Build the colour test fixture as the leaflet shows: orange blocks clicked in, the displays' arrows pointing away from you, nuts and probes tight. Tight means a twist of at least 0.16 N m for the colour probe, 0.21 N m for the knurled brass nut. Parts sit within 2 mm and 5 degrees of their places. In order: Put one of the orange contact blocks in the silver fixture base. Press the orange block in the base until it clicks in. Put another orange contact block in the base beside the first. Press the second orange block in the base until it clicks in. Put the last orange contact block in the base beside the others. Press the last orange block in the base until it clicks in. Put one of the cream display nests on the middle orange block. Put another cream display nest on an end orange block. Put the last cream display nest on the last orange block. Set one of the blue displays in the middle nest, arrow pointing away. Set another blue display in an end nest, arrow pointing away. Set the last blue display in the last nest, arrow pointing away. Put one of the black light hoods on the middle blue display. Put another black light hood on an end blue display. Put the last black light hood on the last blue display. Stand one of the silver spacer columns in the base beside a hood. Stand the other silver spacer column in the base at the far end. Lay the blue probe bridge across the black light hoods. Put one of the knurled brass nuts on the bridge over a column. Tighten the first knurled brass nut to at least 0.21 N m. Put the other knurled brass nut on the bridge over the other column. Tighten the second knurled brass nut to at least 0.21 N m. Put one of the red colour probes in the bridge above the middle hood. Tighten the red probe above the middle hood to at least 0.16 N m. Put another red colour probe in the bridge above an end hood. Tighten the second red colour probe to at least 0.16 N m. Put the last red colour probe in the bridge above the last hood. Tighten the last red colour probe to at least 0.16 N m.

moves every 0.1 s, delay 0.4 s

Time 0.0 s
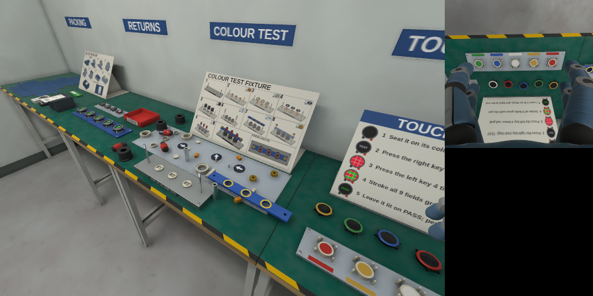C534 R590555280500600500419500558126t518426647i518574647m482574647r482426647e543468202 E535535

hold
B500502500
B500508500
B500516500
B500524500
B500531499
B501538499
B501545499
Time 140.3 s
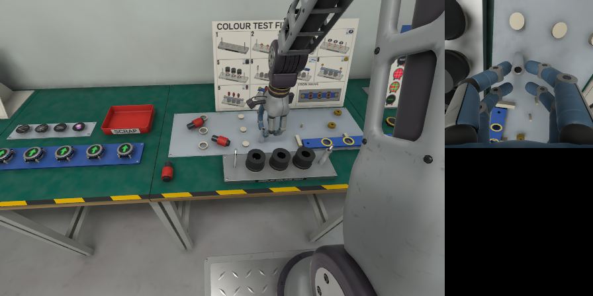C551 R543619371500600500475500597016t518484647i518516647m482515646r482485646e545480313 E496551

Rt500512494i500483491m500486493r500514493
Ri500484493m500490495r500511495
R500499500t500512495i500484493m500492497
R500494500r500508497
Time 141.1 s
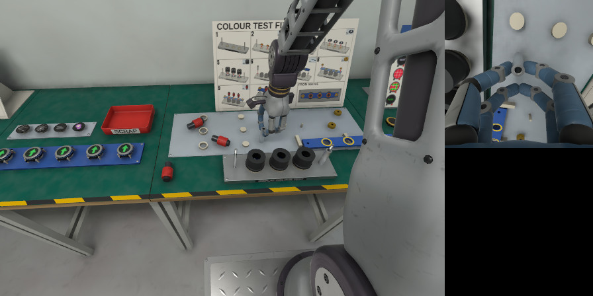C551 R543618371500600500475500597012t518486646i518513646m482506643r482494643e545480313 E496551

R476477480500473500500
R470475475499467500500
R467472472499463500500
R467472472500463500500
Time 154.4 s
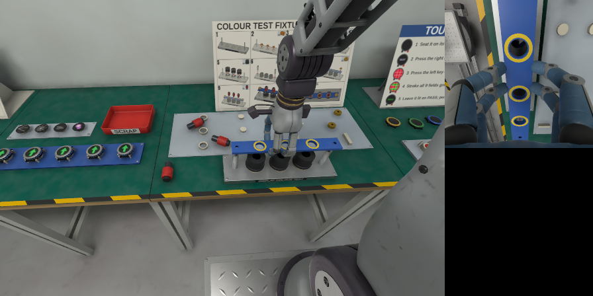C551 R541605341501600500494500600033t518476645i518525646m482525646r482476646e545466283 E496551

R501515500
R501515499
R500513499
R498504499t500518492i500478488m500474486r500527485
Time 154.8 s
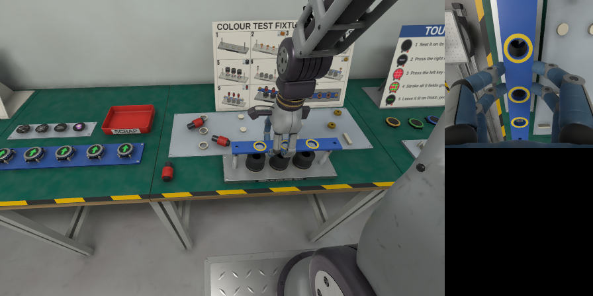C551 R541605342501600501495499600033t518475645i518524645m482524645r482475645e545467285 E496551

R498499500i500478488m500473485
R498499501t500519491i500477487m500473484
R500500501t500522488i500474483m500469480r500530481
R501502500t500524487i500472482m500468479r500532479
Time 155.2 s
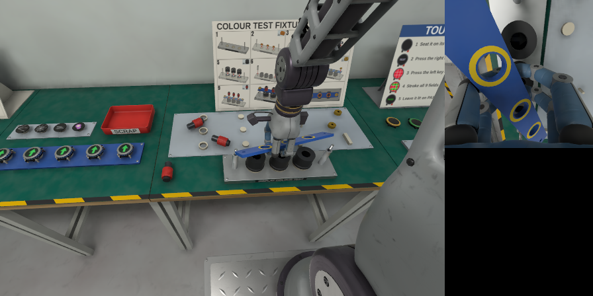C551 R541610341501600500494500600000t518492640i518502637m482505639r482495639e544468289 E496551

R501503500
R500503500t500524485i500471480m500467477
Rt500525484i500470479m500465476r500533477
hold
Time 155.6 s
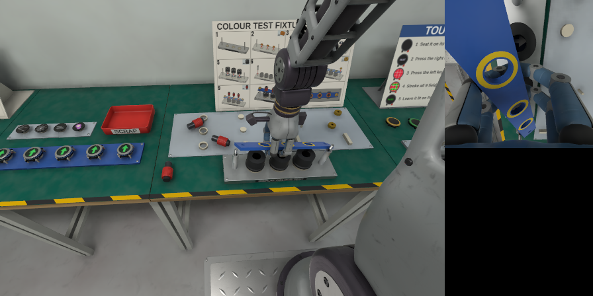C551 R541610341501600500494500600000t518493643i518502639m482505641r482495641e544468289 E496551

hold
R501501499500499500500t501522487i500473482m500469479r500530480
R501501498t501511495i500487494m500483492r500516492
R500501497500499500500t500497501i500506503m500503501r500497501
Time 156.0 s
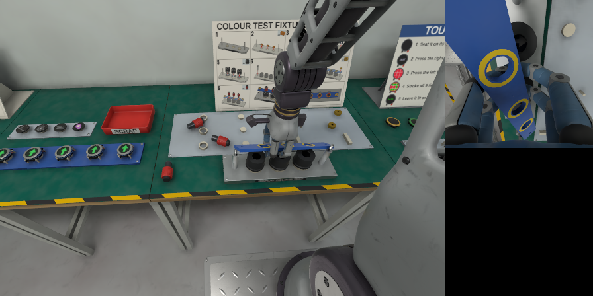C551 R541611341501600500494500600000t518493644i518502641m482505643r482496642e544468290 E496551

R500500497500498500500t500492502i500513505m500510503r500489503
R500501497t500491502r500490503
R500501497500498500500t500492502m500508502
R500501497t500495502m500504501
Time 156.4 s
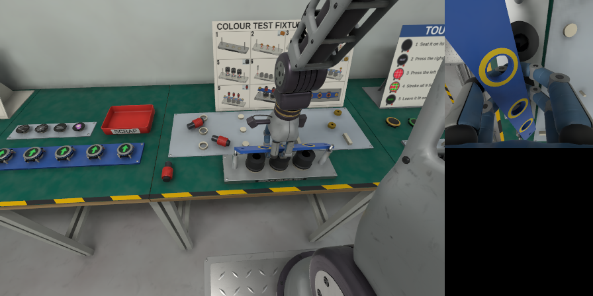C551 R541612340501600500493500600000t519492645i518503642m482506644r482495644e544468290 E496551

R500500498500499500500
R500500499
R500500499500499499500t500501499m500498499
Rt500503499
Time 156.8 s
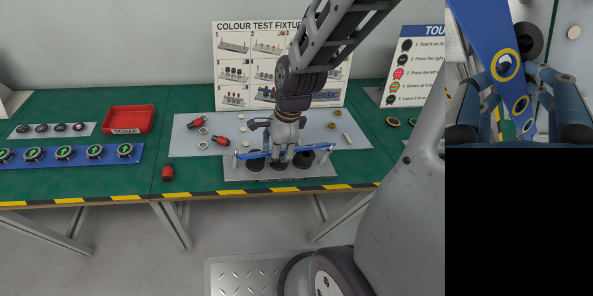C551 R541612339501600501490500600017t518482647i518515646m482517647r482485646e544468290 E496551

Rm500497499
Rt500503499m500497499
Rm500496498
Rt500501499i500502500m500497498r500498500
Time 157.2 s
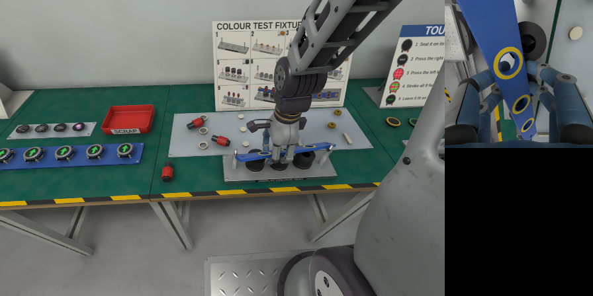C551 R541612339502600501489500599018t518481647i518515646m482518647r482485646e544468290 E496551

R501499499500498500500
R501499498500497500500t500499500i500503500m500498499r500497500
R501499497500496500500t500498500i500503500m500499499r500497500
R501500497499496500500t500497500m500500499
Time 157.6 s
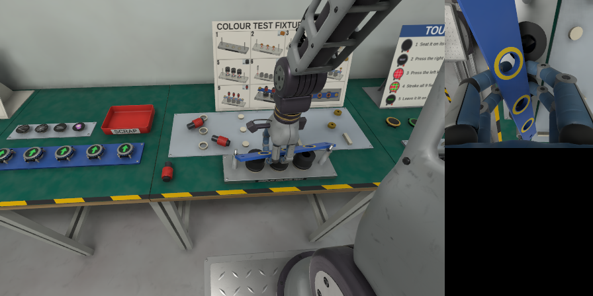C551 R541612339502600501489500599016t518483646i518515646m482518647r482485647e544468290 E496551

R501500497499496500500t500496500i500503500m500502499r500497500
R501499498500496500500
R502499498500496500500t500496500i500504500m500503500r500497500
R502499498500497500500m500502500
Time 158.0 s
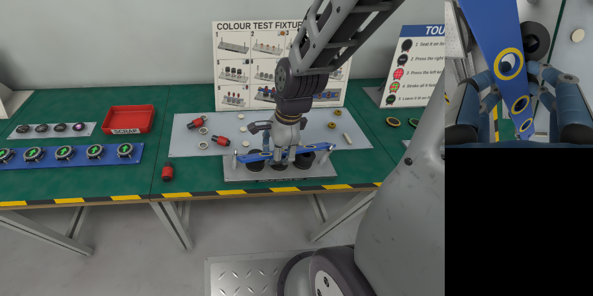C551 R541612338501600501484500599021t518482646i518518646m482518646r482482647e544468289 E496551

R501500498500498500500i500502500r500498500
hold
Rt500503499i500495499m500495499r500505499
Rt500509497i500488496m500487496r500513496
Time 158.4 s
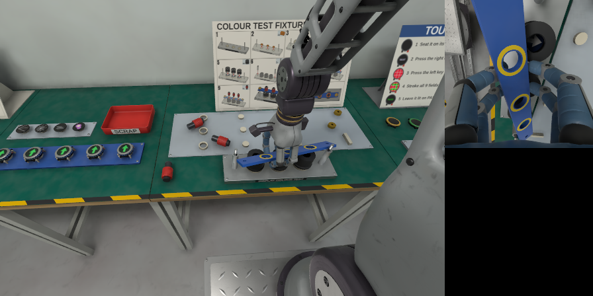C551 R542612337501600500477500597030t518476647i518522646m482524646r482479647e545468288 E496551

Rt500514495i500481493m500480493r500520493
R500499501500498500500t500514496i500483494m500479493
R500499501500496500500t500509498i500489497m500485495r500508497
R499499501500495500500t500501501i500500501m500496500r500503500
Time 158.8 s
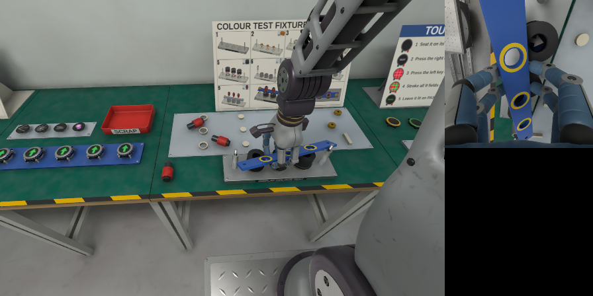C551 R542612336501600500477500597030t518475646i518521646m482524647r482480646e545468288 E496551

R499499501500495500500t500499502i500504503r500500501
R500500502500496500500t500492503i500514505m500511504r500487504
R500500503500497500500t500490503i500516504m500515504r500482504
R499500503500498500500i500513503m500516503r500481504
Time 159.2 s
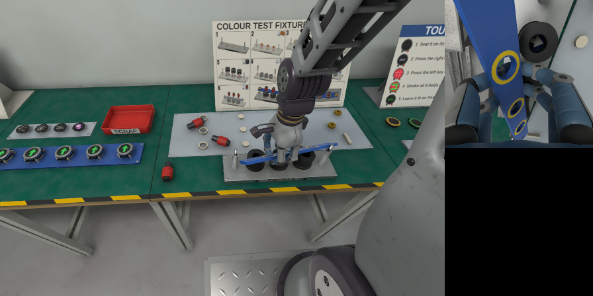C551 R542612337501600500473500596000t518489643i518505641m482510642r482493642e545468288 E496551

Rt500495501i500507501m500508501r500492501
Rm500501500r500499500
Rt500499500i500501500m500497499r500503499
hold
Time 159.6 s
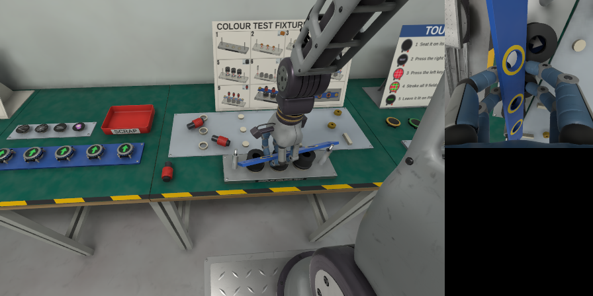C551 R542612338501600501467500594026t518479646i518520646m482523647r482477647e545468289 E496551

Rr500502500
Rt500501500m500499500
R500500501500499500500
R499500502500497500500i500499500r500502500
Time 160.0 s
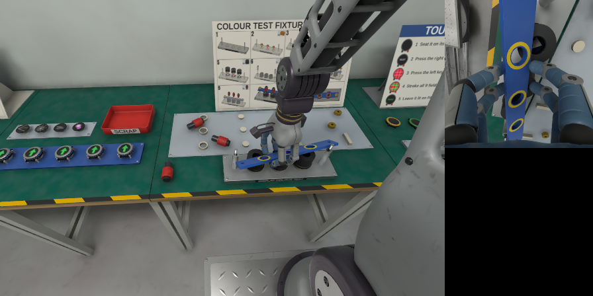C551 R542612338501600501467500594031t518476647i518523647m482524647r482476647e545468289 E496551

R499500502500497500500t500501499
R499500503500497500500t500502499
R499500504500497500500t500501500
R499500504500497500500r500502499
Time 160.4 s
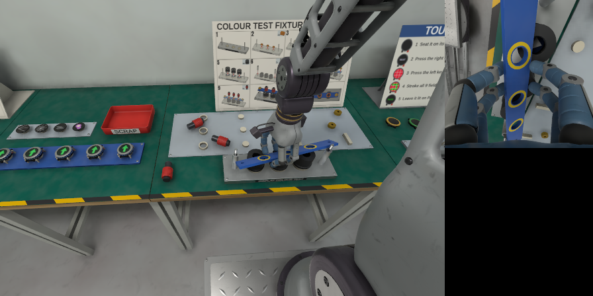C551 R541612338501600501466500594031t518476647i518523647m482523646r482476647e545468289 E496551

R499500503
R499500503
R499500503
R500500503
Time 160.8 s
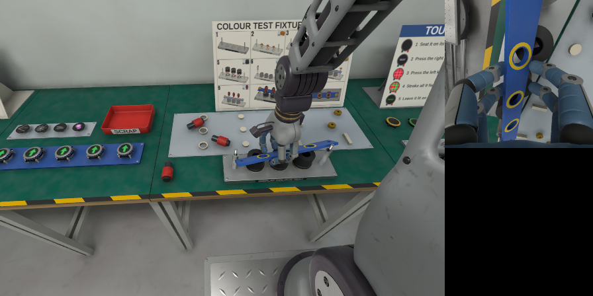C551 R541612340501600501461500592029t518477647i518523647m482523646r482477647e544468290 E496551

R500499502
hold
hold
hold
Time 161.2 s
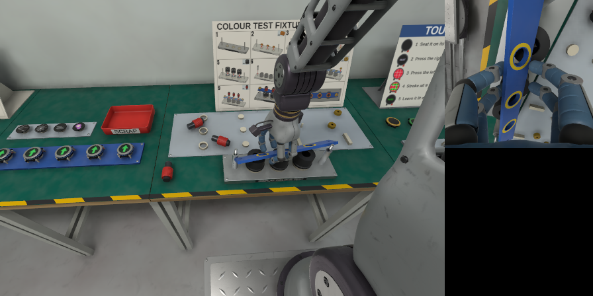C551 R541612341501600501461500592029t518478647i518522647m482523646r482478646e544469291 E496551

hold
Rr500501500
R499500500
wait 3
R500500499500501500500t500498500i500502500m500501500r500499500
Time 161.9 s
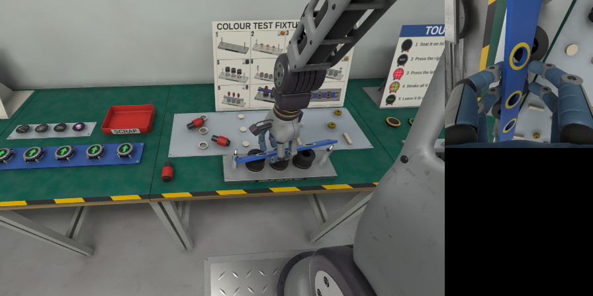C551 R541612341501600501461500592029t518478647i518522647m482523646r482478646e544469291 E496551

R500500499500502500500
R500500498500503500500t500497500i500503500m500503500r500496500
R501500498500503500500t500499500i500501500m500502500r500498500
R501500498500504500500t500497500i500504500m500504500r500495500
R501500498500504500500t500499500i500502500m500502500r500498500
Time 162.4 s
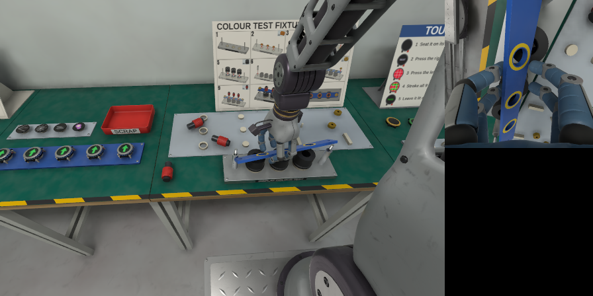C551 R540612341501600501461500592030t518477647i518523647m482523646r482477647e544469291 E496551

R500500497500504500500t500496500i500504500m500504500r500495500
R500500497500504500500t500499500i500501500m500501500r500498500
R500500498500504500500t500496500i500504500m500504500r500496499
R501500498499504500500t500499500i500502500m500501500r500500499
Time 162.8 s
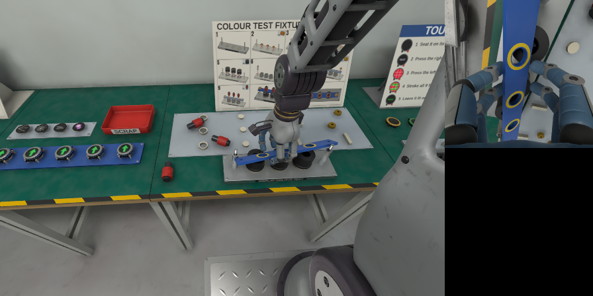C551 R541612340501600501467499594036t518474647i518526647m482526647r482473647e544469290 E496551

R501500498t500496500i500505500m500505500r500497500
R500500498500501500500t500497500
R500500498m500503500
R500500498
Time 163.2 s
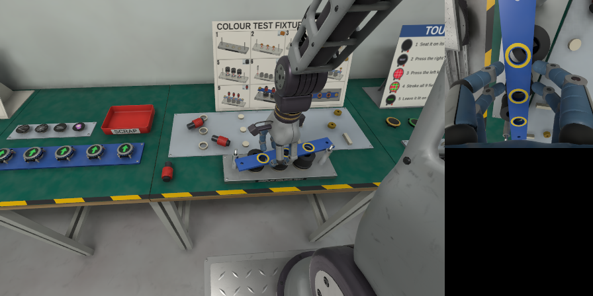C551 R541612339501600501471499596041t518471647i518528647m482528647r482469647e544468290 E496551

hold
hold
hold
R503500502
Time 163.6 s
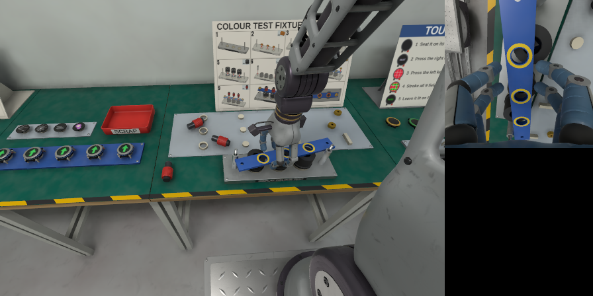C551 R541612338501600501474500597049t518468647i518533647m482533647r482467647e544468289 E496551

R506500505499499500500
R510500506
R513499506
R514500505
R512501504
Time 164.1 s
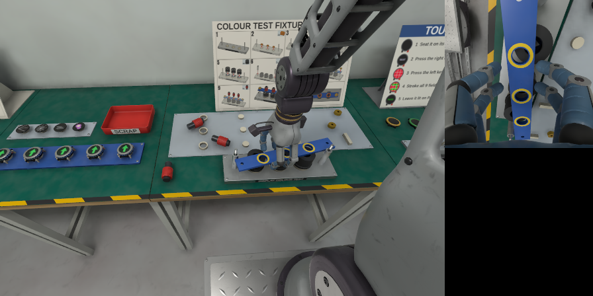C551 R542612339501600500474500596050t518467647i518533647m482533647r482467647e545468290 E496551

R507502502
R502503501500500500500
hold
hold
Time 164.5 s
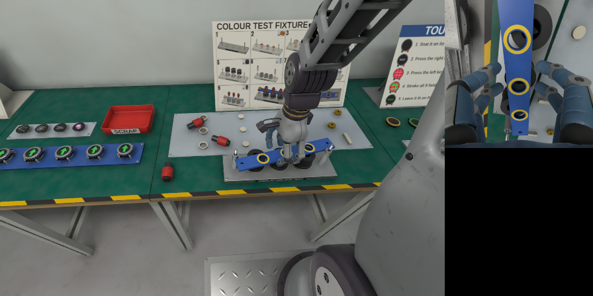C551 R546612341501600500473501596050t518467647i518533647m482533647r482467647e547469291 E496551

hold
Rt500504500i500497500m500496500r500504500
Rt500506500i500495500m500495500r500505500
Rm500495500r500505500
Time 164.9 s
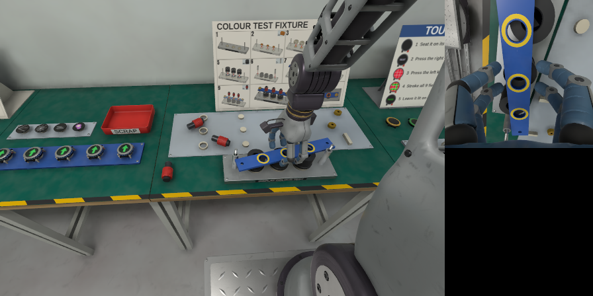C551 R548613341500600500473501596050t518467647i518533647m482533647r482467647e548469292 E496551

Rt500506500i500495500m500495500r500505500
Rt500501500i500495500m500495500r500505500
Ri500495500m500495500r500505500
Rt500503499i500498499m500498499r500502499
Rt500516495i500482494m500481494r500519494
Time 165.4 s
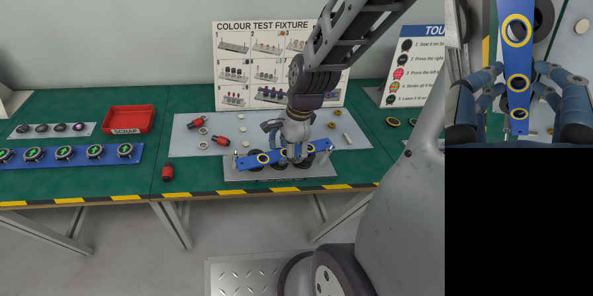C551 R548613341501600500473501596041t518472647i518529647m482529647r482471647e548469292 E496551

Rt500528488i500465484m500465484r500536483
Rt500535483i500454475m500454474r500546474
Rr500544475
Rt500528486i500459478m500461478r500538479
Rt500504499i500467480m500466480r500545476
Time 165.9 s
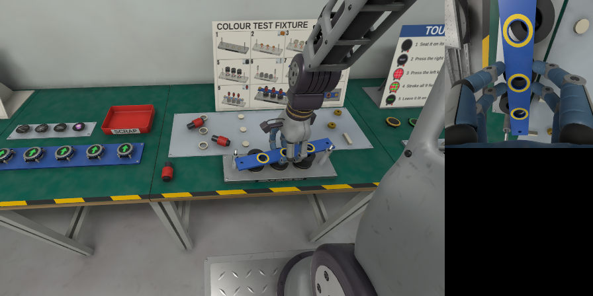C551 R548613341501600500473501596036t518475647i518526646m482526646r482474646e548469292 E496551

Rt500499502i500469481m500468480r500548474
hold
hold
Rt500501500
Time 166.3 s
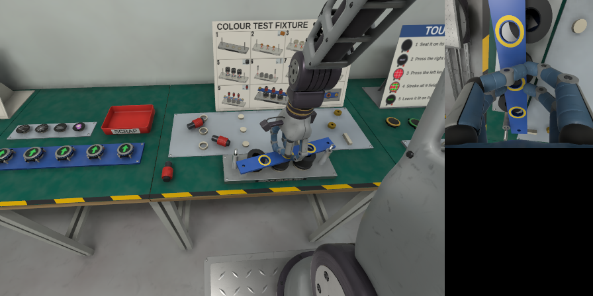C551 R548612342501600500473501596000t518505633i518513643m482513643r482472646e547469291 E496551

R500500500500500500500
hold
hold
Rt500501499i500472482
hold
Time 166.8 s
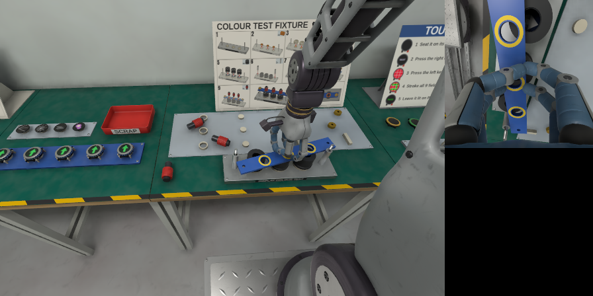C551 R548612342501600499473501596000t518503635i518513643m482513643r482472646e547469292 E496551

Rt500497501i500478486m500475485r500545478
Rt500491505i500486493m500483492r500537485
Rt500486507i500495498m500492497r500527491
Rt500482508i500505501m500501500r500517495
Rt500492503i500497498m500494497r500524492
Rt500510494i500479488m500476487r500538482
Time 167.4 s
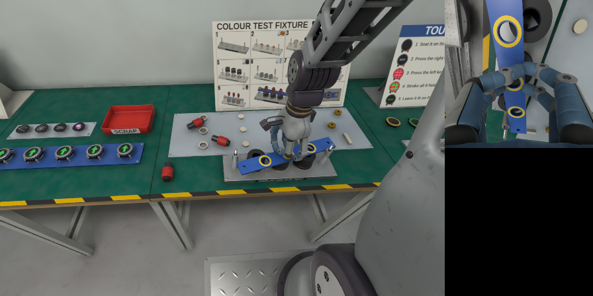C551 R548612342501600499472501596000t518502635i518511643m482512643r482470647e547469291 E496551

Rt500522488i500466480m500464478r500545475
Rt500518490
Rt500507497r500548474
Rt500498503i500476486m500474484r500546477
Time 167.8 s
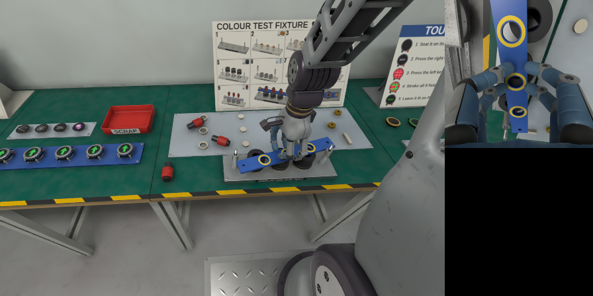C551 R548612342502600499473501596015t518485643i518516644m482517644r482475646e547469291 E496551

Rt500492506i500484492m500482491r500538484
Rt500487507i500493497m500491496r500529490
Rt500483508i500503501m500500499r500518495
Rt500485505i500507502m500505501r500514496
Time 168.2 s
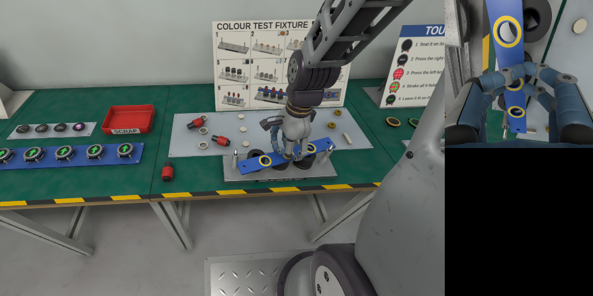C551 R548611342502600499472501596000t518502634i518511642m482512643r482470648e547469291 E496551

Rt500503498i500488494m500485493r500530488
Rt500520489i500469482m500467481r500542477
Rt500524487i500464478m500463477r500545474
Rt500514493i500466479m500464478
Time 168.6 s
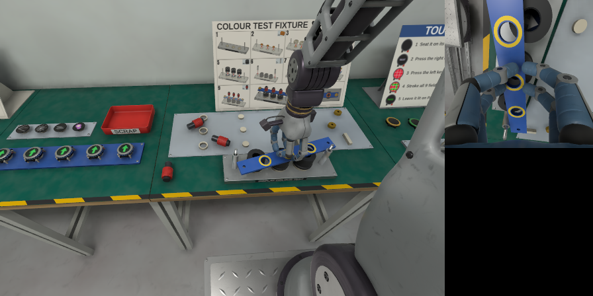C551 R548612342502600499472501596012t518487643i518515644m482516644r482473647e547469291 E496551

R500500500t500503500i500470481m500468480
R500499499t500501501r500550472
R500498499
R500497499t500502499
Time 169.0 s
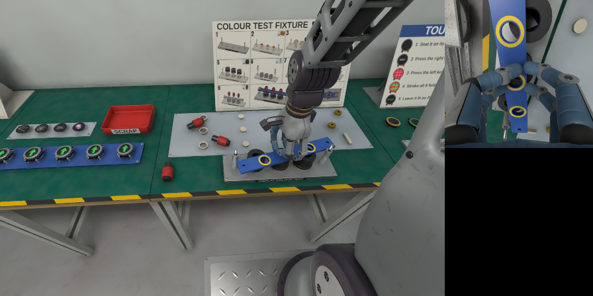C551 R548611342502600499473501596000t518503634i518512643m482513643r482471647e547469291 E496551

R500495500t500499501i500476486m500474485r500545477
R500494500t500492504i500485492m500483491r500537484
R500495500t500486506i500494497m500491496r500528490
R500496500t500482508i500504501m500501500r500517495
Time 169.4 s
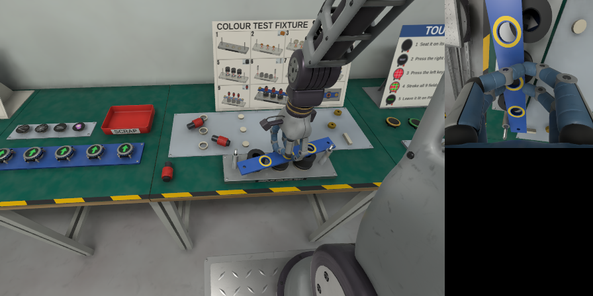C551 R548611342501600499472501596000t518502636i518511642m482512643r482470648e547469291 E496551

R500497500t500485506i500508503m500505502r500513497
Rt500503499i500489495m500486494r500530489
Rt500520490i500470483m500467482r500541478
Rt500528485i500463477m500463477r500539476
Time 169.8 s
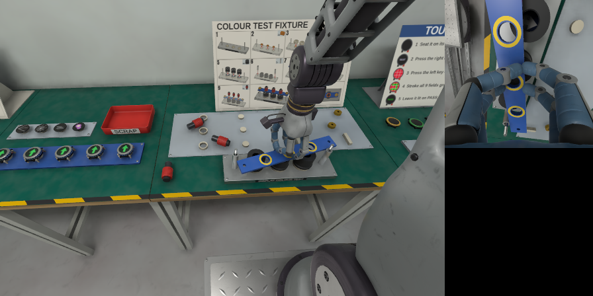C551 R548609342501600499472501596004t518492640i518512643m482513643r482471648e547468289 E496551

Rt500489506i500513507m500511507r500488507
Rt500491506i500512509m500509507r500490508
Rt500493505i500510508m500508506r500492507
Rt500500501i500503503m500501502r500498502
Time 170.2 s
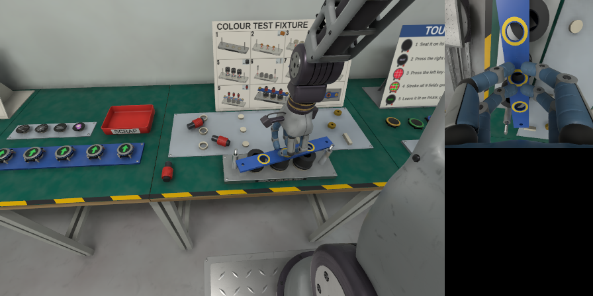C551 R548609342501600499473501596000t518493640i518503638m482505640r482495639e547468288 E496551

Rt500503501i500497501m500497501r500503501
Rt500503500i500495500m500496500r500504500
Rt500503500i500495500m500496500r500504500
Rt500505500i500494500m500495500r500506500
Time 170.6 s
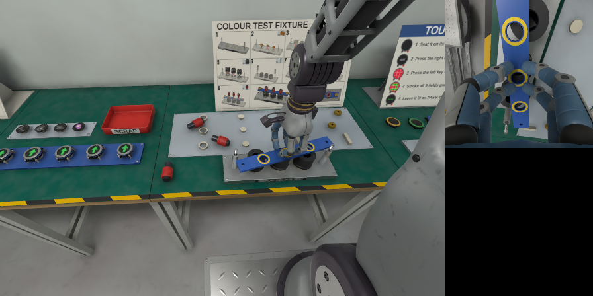C551 R548609342501600499473501596013t518485646i518513646m482513646r482487646e547468288 E496551

Ri500494500m500495500r500505500
Rt500498501i500505500m500504500r500496500
Rt500493500i500510499m500509499r500491499
Rt500489500i500513500m500512500r500488500
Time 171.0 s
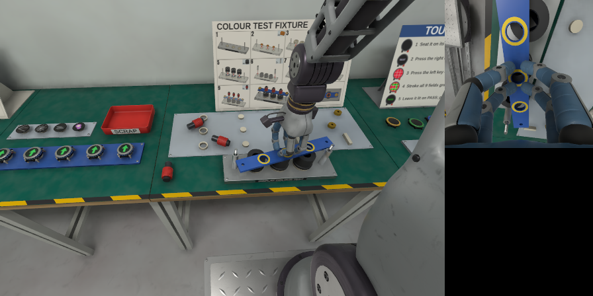C551 R548609342501600499473501596005t518488646i518509647m482509647r482490647e547468288 E496551

Rt500489500i500513500m500513500r500487500
Rt500489500i500512500m500513500r500488500
Rt500489500i500512500m500512500r500488500
Rt500489500i500512500m500512500r500488500
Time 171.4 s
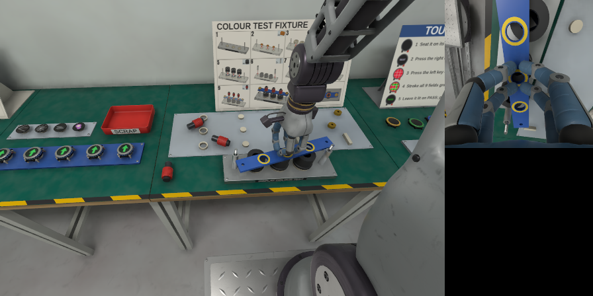C551 R548609342501600499473501596006t518488647i518510647m482510646r482489647e547468288 E496551

hold
hold
hold
R500501500
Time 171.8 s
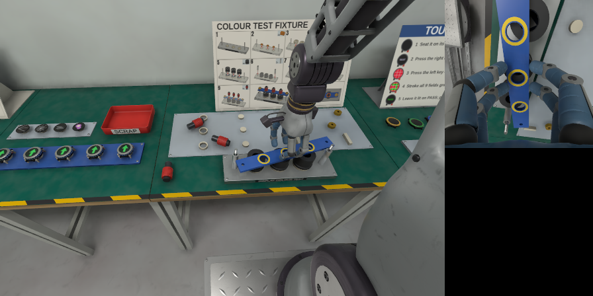C551 R548609342501600499473501596035t518474647i518525647m482525646r482475647e547468288 E496551

R501505500500498501500
R501508499501497501500
R500509499
R500508500
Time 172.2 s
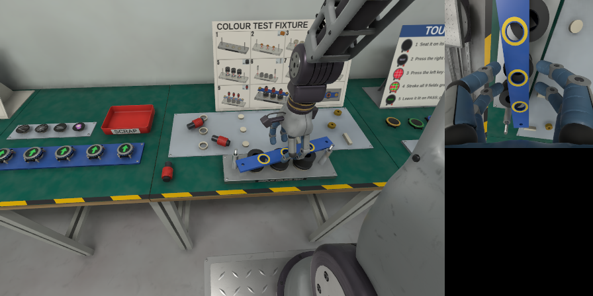C551 R548609342501600499473501596051t518467647i518533647m482533647r482467647e547468288 E496551

R500507500
R500505500
hold
hold
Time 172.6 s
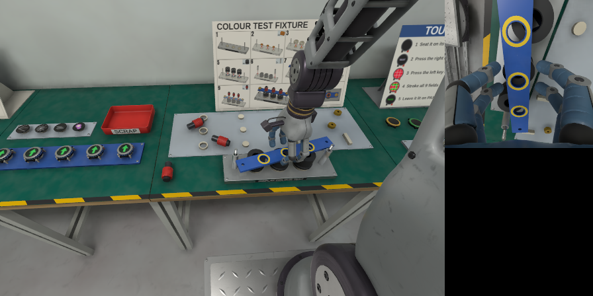C551 R548612341500600500470500595051t518467647i518533647m482533647r482467647e548469291 E496551

Rt500501500i500499500r500501500
Rt500504500i500496500m500496500r500504500
Rt500506500i500495500m500495500r500505500
Rt500506500i500495500m500495500r500505500
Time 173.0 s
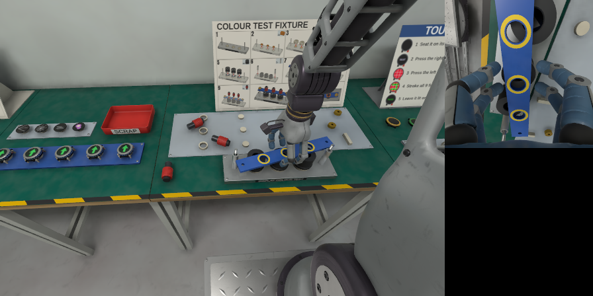C551 R548614342500600500470500595051t518467647i518533647m482533647r482467647e548469293 E496551

Rt500506500i500495500m500495500r500505500
Rt500501500i500495500m500495500r500505500
Ri500498500m500495500r500505500
Ri500499500m500495500r500501500
Rt500506498i500493498m500495498r500506498
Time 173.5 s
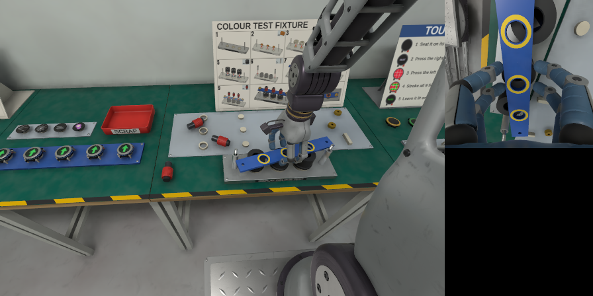C551 R548614341500600500470500595042t518472647i518529647m482529647r482471647e548469293 E496551

Rt500511497i500486496m500488496r500514496
Rt500516495i500480493m500481493r500521493
Rt500514496
Rr500519494
Ri500481494
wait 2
